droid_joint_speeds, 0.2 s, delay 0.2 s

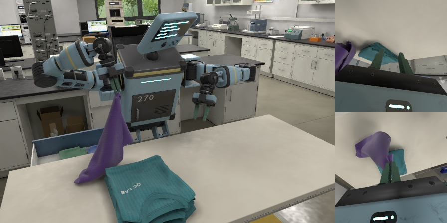R joints 152 65 -84 128 120 -97 67, 355 -250 1162, 20 17 -97, -4 99 16, 4. L joints 116 58 -85 138 75 -64 35, 422 130 992, 36 -44 -82, 76 65 -1, 40. Torso joints 410. Base. Camera 1495 -445 1516, -87 33 -37, 37 93 -3

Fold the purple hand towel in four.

[-0.01, -0.02, -0.01, -0.01, 0.00, 0.00, 0.02, 0.98, -0.01, 0.01, 0.00, -0.01, 0.01, 0.01, -0.02, 0.64, 0.000, 0.000, 0.000, 0.00]
